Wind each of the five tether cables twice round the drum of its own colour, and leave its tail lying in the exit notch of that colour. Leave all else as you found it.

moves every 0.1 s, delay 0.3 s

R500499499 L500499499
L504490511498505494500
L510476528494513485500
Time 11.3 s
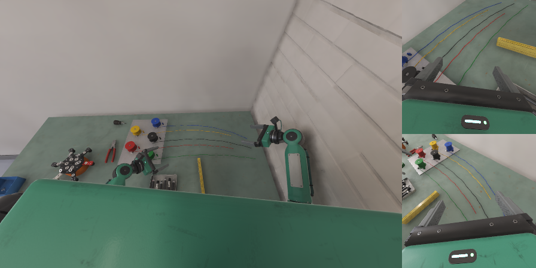C556 R567656353432555548556498583110e596652238 L450681333563550559553528420110e405644207 E505556

L512466541491518479500
L511462544490519478500
L508469532493514483500
L504484513497507492500
hold
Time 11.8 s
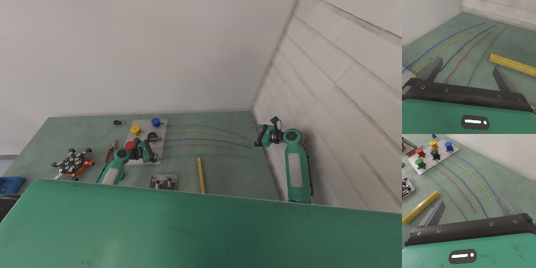C556 R567656353432555548556498583110e596652238 L454671346583539541541508409110e399646225 E505556

hold
hold
hold
hold
L500499500
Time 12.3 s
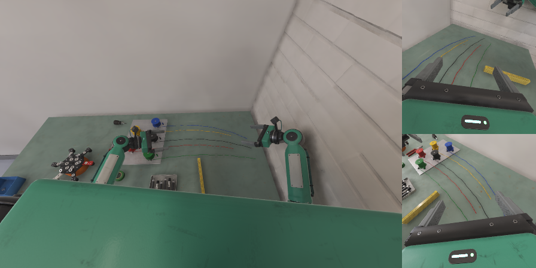C556 R567656353432555548556498583110e596652238 L455665351590531530532500405110e397647241 E505556

hold
hold
hold
hold
B500503502
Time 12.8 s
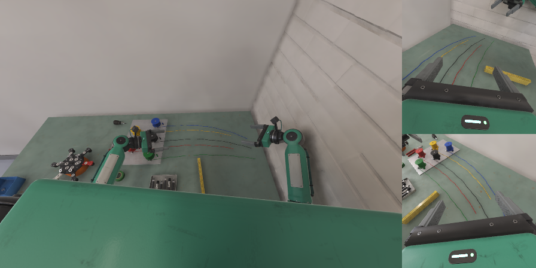C556 R567656353432555548556498583110e596652238 L455665351590531531532500405110e398647241 E505556

B501511506
B502521511
B503532516
B504542521
B504551526
B505557530
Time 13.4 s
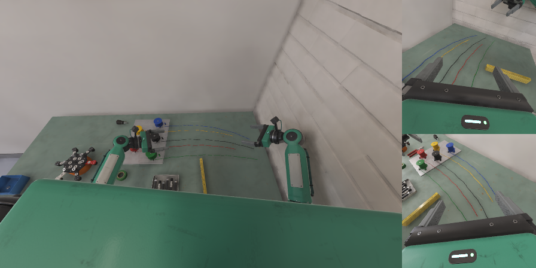C556 R566656353431555548556499583110e594652238 L455665352590531531532500405110e396647241 E505556

B505562532
B505566534
B505567535
B505567535
B505565533
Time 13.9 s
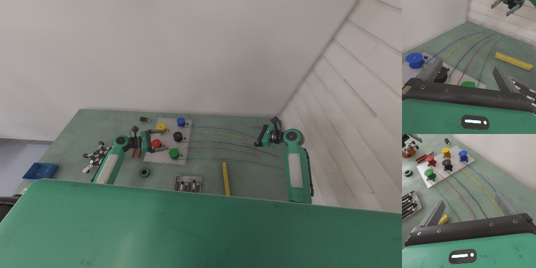C556 R567656352431555548556498583110e595652237 L455665351590531531532500405110e397647241 E505556

B505561531
B504555529
B504548525
B503539520
B503529515
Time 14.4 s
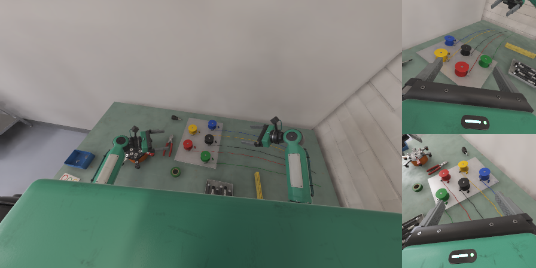C556 R567656352432555548556498583110e597652237 L456665351590531531532500405110e398647240 E505556

B502518510
hold
hold
hold
hold
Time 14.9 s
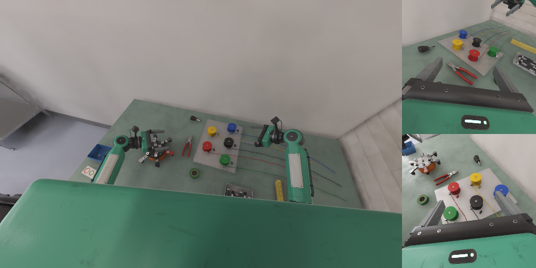C556 R568656352432555548556498583110e598652237 L456665351590531530532500405110e399647240 E505556

hold
hold
hold
hold
hold
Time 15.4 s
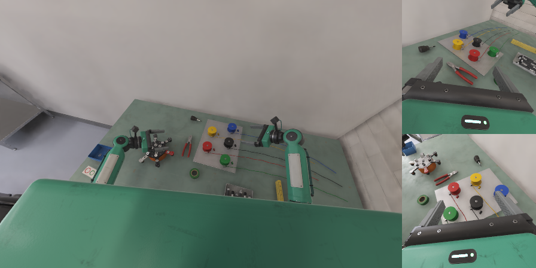C556 R567656353431555548556498583110e596652238 L455665351590531531532500405110e397647241 E505556

E491498
E468493
E438486
E416481
E414481
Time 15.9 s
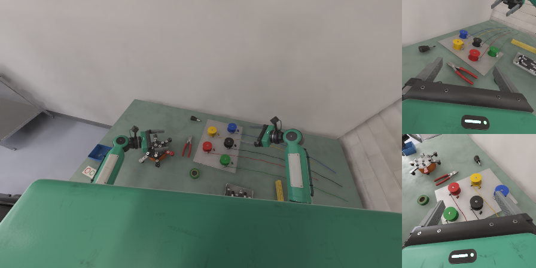C556 R566656353431555547556498583110e596652238 L455665351590531531533500406110e397647240 E505555

E434486
hold
hold
hold
hold
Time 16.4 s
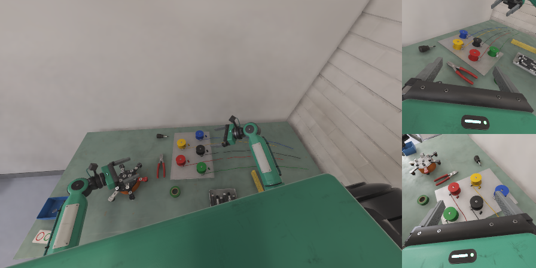C551 R518658366419555519522498598110e587654270 L414667324572531562565500424110e401649200 E484551

hold
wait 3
R500500501501500499500
R501501503503500497500
R501501505506500495500
R501502508508500493500e506497507
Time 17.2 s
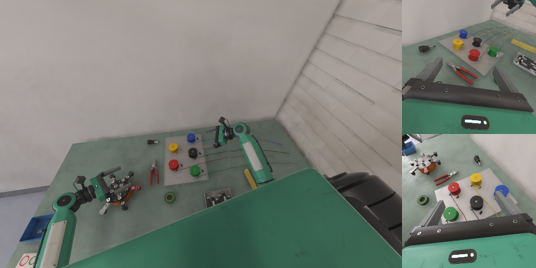C550 R510658367418555514516498599110e584654275 L409667319569531566569500428110e403649194 E480550

R501502510510500492500e508496509
R502502513512500490500e508495510
R503502515515499488500e508494511
R503500518518498486500e510493513
R504498520520498485500e512493514
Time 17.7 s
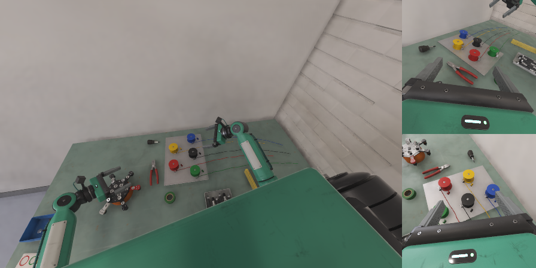C550 R510659371425562522515483597110e587653277 L409667319569531566569500428110e403649194 E480550

R505495522522498484500e513491515
R505493522525496482500e514490516
R504488522528495481500e515489516
R503483522530493480500e516487517
R501479521531491479500e517485518
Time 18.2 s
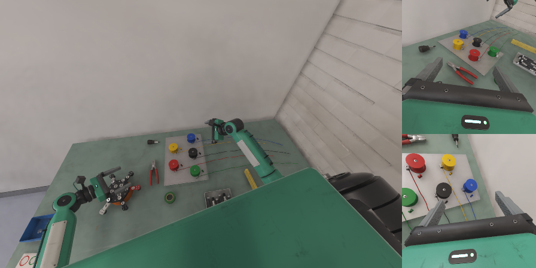C550 R512659382442569544501447585110e593649284 L409667319569531566569500428110e403649194 E480550

R499475518533490478500e517484518
R496472514535488478500e518483517
R491465510537487478500e517482517
R484457507538485480500e514482519
R476450502540483482500e511482520
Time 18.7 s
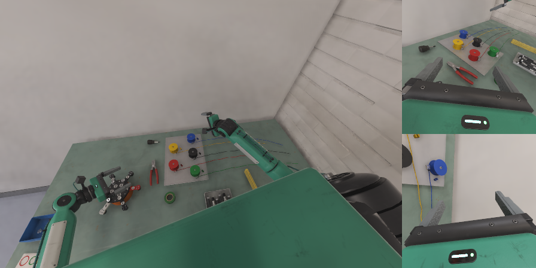C550 R512649394458554573462417540110e602642293 L409667319569531566569500428110e403649194 E480550

R470449494541482482500e509482520
R467452483541480481500e509481519
R465459473541478480500e509480518
R465469464540477479500e510479517
R466481456539476477500e510479516
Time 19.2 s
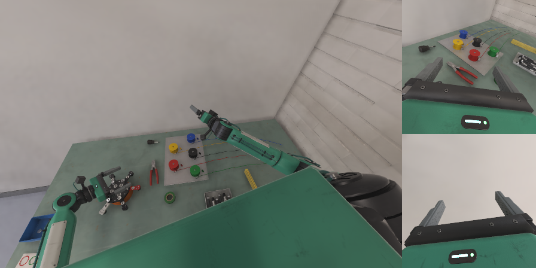C550 R500625395446512583432436465110e609632303 L409667319569531566569500428110e403649194 E480550

R469494451539475476500e510479515
R475507448537475474500
R483520448536475472500
R491530450535475472500
R500541454533476471500e510480508
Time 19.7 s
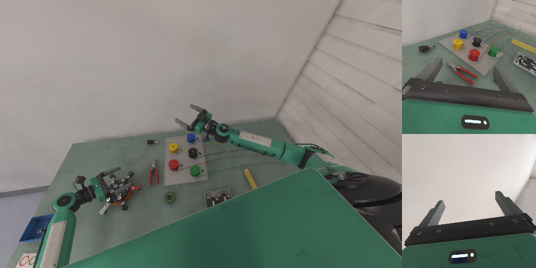C550 R482614374414491551449512415110e615621312 L409667319569531566569500428110e403649194 E480550

R510547461532477470500e510479508
R519552469530479469500e510480507
R527553477528480469500e509480506
R534552486527481470500e508481505
R538547496526483471500e507481506
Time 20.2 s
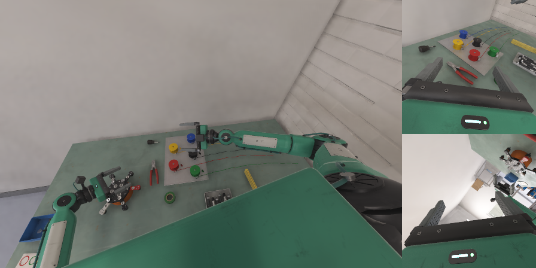C550 R481635350404524512511575435110e621609317 L409667319569531566569500428110e403649194 E480550

R540540506525486471500e504483507
R540532515523488472500e503484507
R542526521522491473500e502485506
R542521524521492474500e502487505
R541514525519494476500e502489504
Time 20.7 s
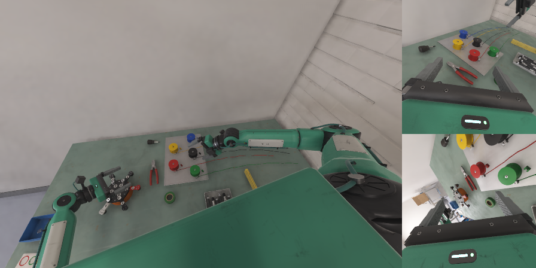C550 R500660348428569508567572485110e626598319 L409667319569531566569500428110e403649194 E480550

R539509526518496478500e502490503
R536504526517497481500e502490503
R533500524515497483500e502491502
R529497522513498484500e501492503
R525495519512499487500e500494502
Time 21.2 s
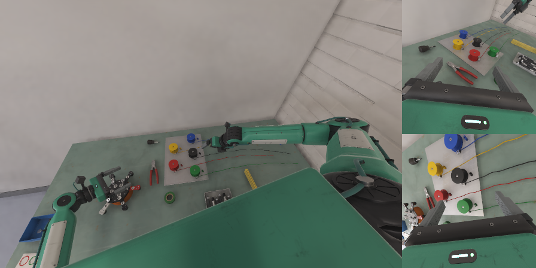C550 R522669361462587530592535515110e628592321 L409667319569531566569500428110e403649194 E480550

R521494516510499489500e501495501
R517494513508500491500e501496501
R513495510507500493500e499497502
R509496506504500496500
R504497502502500498500
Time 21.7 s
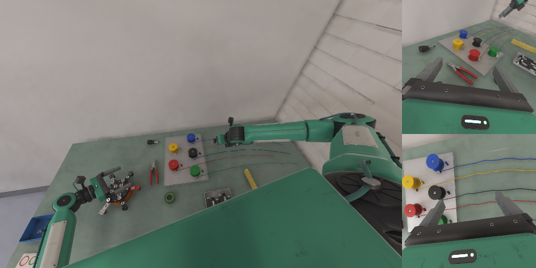C550 R536667372482586548597507523110e629587322 L409667319569531566569500428110e403649194 E480550

hold
hold
R500499499
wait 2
R500498498
hold
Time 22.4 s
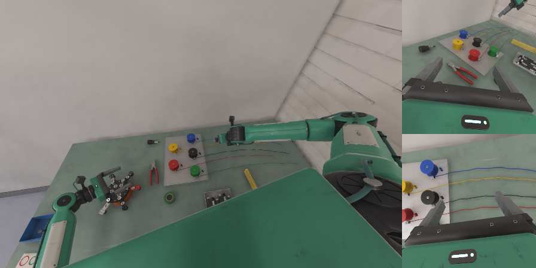C550 R539666375487584553597500523110e629586322 L409667319569531566569500428110e403649194 E480550

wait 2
L500499499
hold
Re500503501 Le498504501
R500498499e501505501 Le497507501
Re501506500 L500498499e497509501
Re501507500 Le496510501
Re501508500 Le495511501
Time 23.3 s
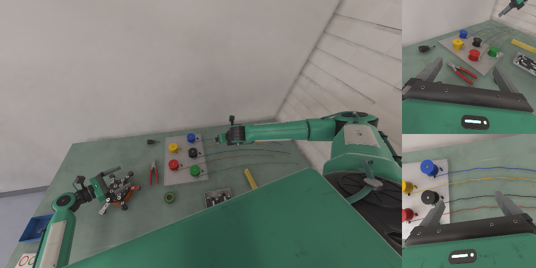C550 R539664375487584553597500523110e630585322 L409665319569531566569500428110e402649194 E480550

Re502509500 Le495513501
Re502510500 Le495514501
Re502511500 Le494516501
Re502512500 Le493516502
Re502513500 Le493517502
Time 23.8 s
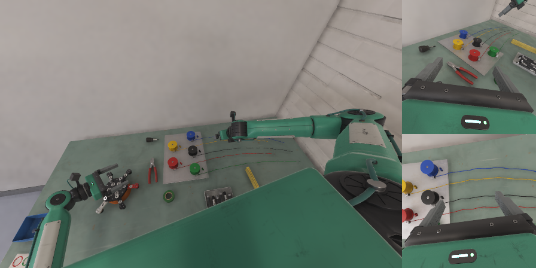C550 R539657375487584553597500523110e631582322 L409659319569531566569500428110e401647193 E480550

Re502513500 L501498499e493518503
Re502514500 Le493518503
Re502514500 Le492517503
Re502514500 Le492517504
Re501514500 Le492518504
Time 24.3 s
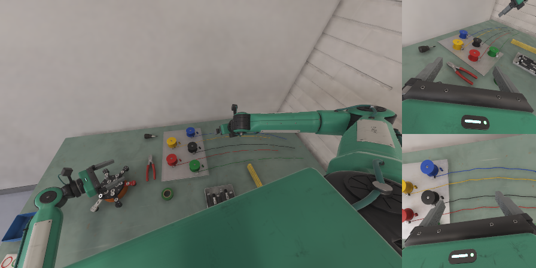C550 R539647375487584553597500523110e633577321 L409648319568531566569500428110e397645193 E480550

Re501514500 Le492518505
Re501515500 Le492518506
Re501515500 Le492518506
Re501515501 Le491517506
Re500515501 Le491517506
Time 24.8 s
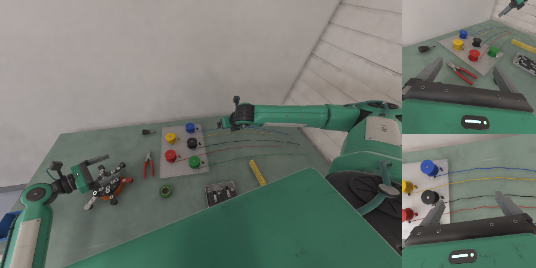C550 R539635375487584553597500523110e634573321 L409636319568531566569500428110e393643194 E480550

Re500515501 L501499499e491517507
R501500499e500514501 L500500500500501499500e492516507
Re500513501 Le493513507
Re499511501 Le495511505
Re499509502 L501499499e496510504
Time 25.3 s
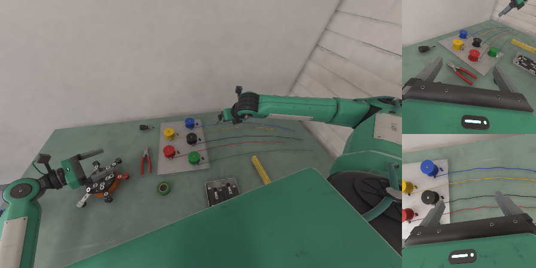C550 R539623375487584553597500523110e635569320 L409624319568531566569500428110e389641196 E480550

Re499508502 Le496509503
R500500499
Re499505502 L500500499e497505502
Le498504502
R500500499
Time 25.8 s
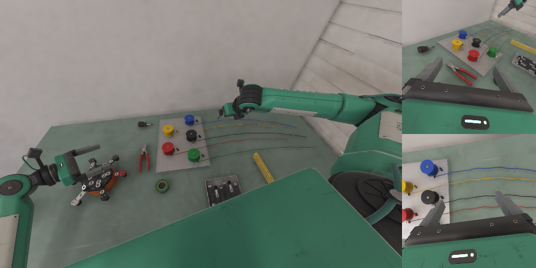C550 R539617375487584553597500523110e635568320 L409618319569531566569499428110e386640199 E480550

hold
hold
R527499509500512500491
R554498519500524499483
R566500523500528500500
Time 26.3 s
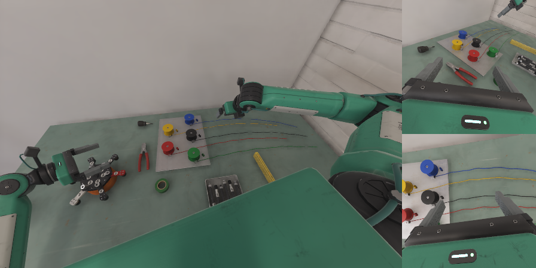C550 R539615375487584553597500523110e635568320 L409616319569531566569500428110e385640199 E480550

R566503522500529500490
R565507522500529500500
R563509522500529499491
R563512521500530499500
R562515520500531500490e501498499
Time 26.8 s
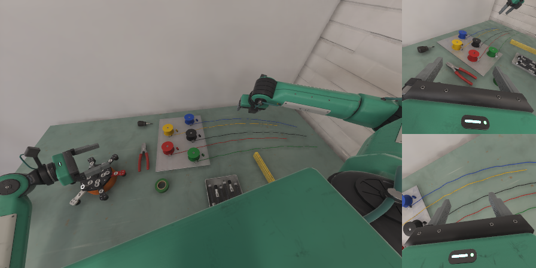C550 R568616385511584553598501480083e642566312 L409616319569531566569500428110e385640199 E480550

R561518520500532500500
R560520520500533500489
R557523518500535500500
R554523517500536500489
R549524514500536500500
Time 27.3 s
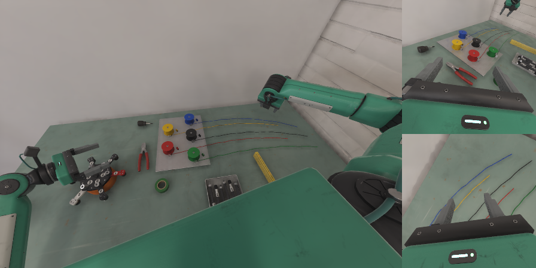C550 R602624397537585538571500430054e645565308 L409616319569531566569500428110e385640199 E480550

R543523512500536500489
R535521510500536500500
R527518508500536500489
R518515504501536500500
R510511501501533500500
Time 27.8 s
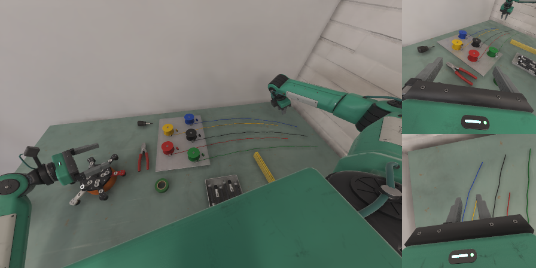C550 R629637404552585506512500401031e638571316 L409616319569531566569500428110e385639199 E480550

R503505500500521500500
hold
hold
hold
R514507492503500506500
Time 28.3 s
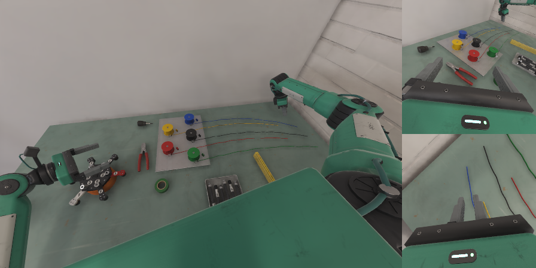C550 R636644406547586479460500408020e626577327 L409616319569531566569500428110e385639199 E480550

R527517486506499513500
R529524485508499519500e527496473
R519528489509499522500
R511529494507499515500
R505528497503499506500
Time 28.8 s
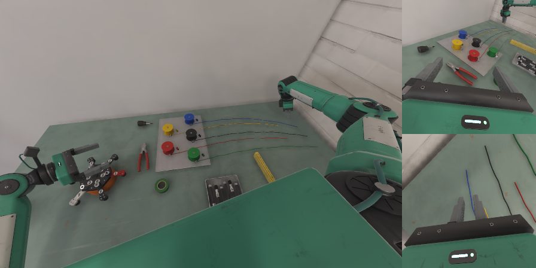C550 R643649403537592485461500408020e632577322 L409616319569531566569500428110e385639199 E480550

R501523498
R500516498
R500499499
hold
hold
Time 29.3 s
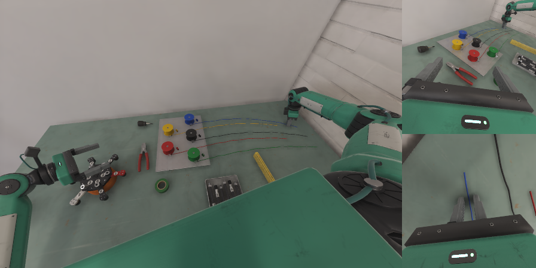C550 R648662401520598492462500407020e636579316 L409617319569531566569499428110e385640199 E480550

hold
hold
R500501499
R500503499
hold
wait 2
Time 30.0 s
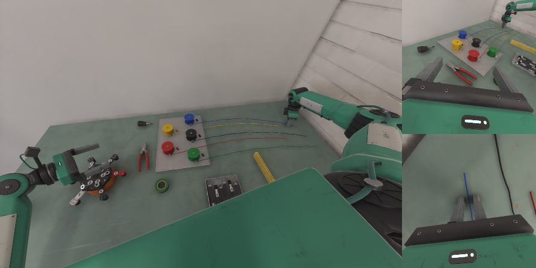C550 R648662401520598492462500407020e636579317 L409617319569531566569500428110e385640199 E480550

R499503498500500500480
hold
hold
hold
hold
R500503499
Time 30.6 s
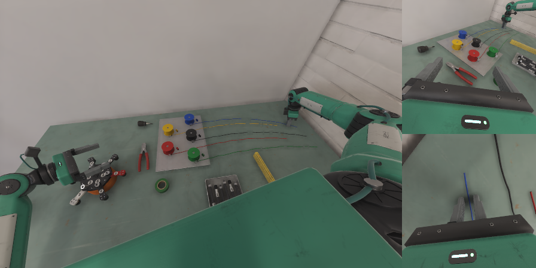C550 R648662401520598492462501407019e636579317 L409617319569531566569500428110e385640199 E480550

hold
hold
R494483501500498499500
R486462503499495498500
R478445504500490497500
R471438505500485495500
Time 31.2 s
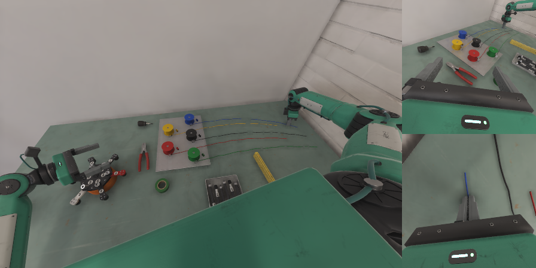C550 R648662401520598492462500407001e636579317 L409617319569531566569500428110e385640199 E480550

R467437507501480492500
R464440509502476490500
R461442509504473490500
R459442509507470491500
R458441509510468492500
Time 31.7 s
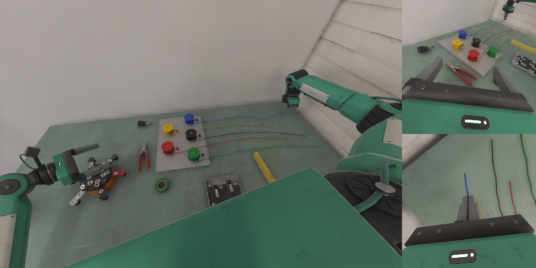C550 R635636404529596498484503401001e639571315 L409616319569531566569500428110e385640199 E480550

R458440508512468494500
R458440508513470497500
R457440508513471501500
R458440507511474504500e502488499
R460439505509479505500
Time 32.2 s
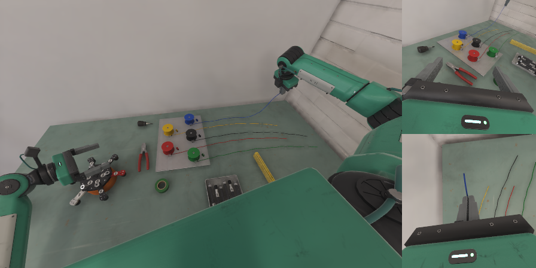C550 R614605409537588531539515409001e641565313 L409616319569531566569500428110e385640199 E480550

R461439505506486505500
R461440505504492505500
R461439505502496505500
R462439504501498505500
R463439504501499504500e466479532
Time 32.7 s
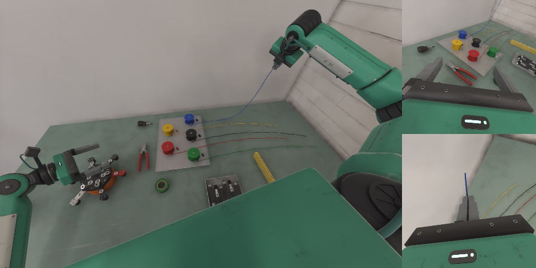C550 R590569414512580558571534439001e638559318 L409617319569531566569500428110e385640199 E480550

R462439505501499504500e462473531
R459441507501499504500
R456445510501498504500
R452450515502496503500
R449456519503492501500
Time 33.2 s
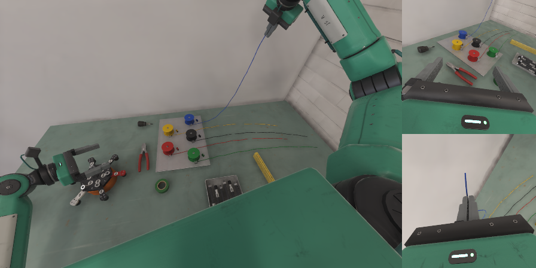C550 R572541417503580560571541442001e624550331 L409617319569531566569500428110e385640199 E480550

R444464523504483493500
R440472525505473485500
R437480524506467481500
R440486519507467481500
R463492510505479488500
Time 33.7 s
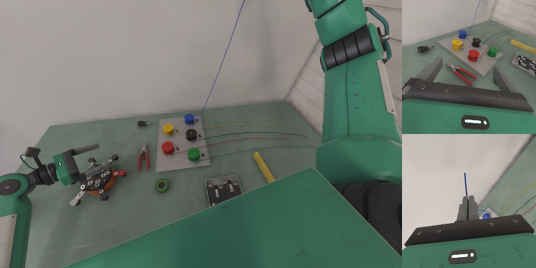C550 R545515427494579562578542454001e597534344 L409617319569531566569500428110e385640199 E480550

R488497503503492496500
hold
hold
hold
hold
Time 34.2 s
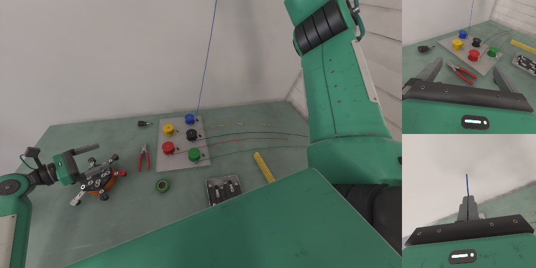C550 R522509435487576563598521495000e579525347 L409617318569531566569499428110e386640198 E480550

hold
R500500499
hold
hold
R501499498
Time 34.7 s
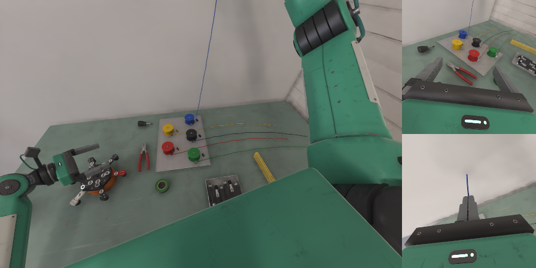C550 R522509435486576564597522495000e579526347 L409617319569531566569499428110e386640198 E480550

hold
hold
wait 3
R497499499500497498500
R475501500503482488500
R451504501507467478500
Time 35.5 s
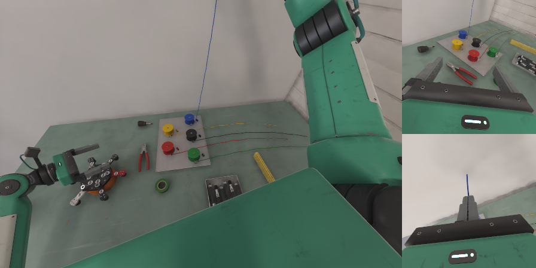C550 R522509435486576564597522495000e579526347 L409617319569531566569500428110e386640198 E480550

R440508498509460473500
R439510493510458472500
R443515488511457472500
R446522487512458473500
R449529488513458473500
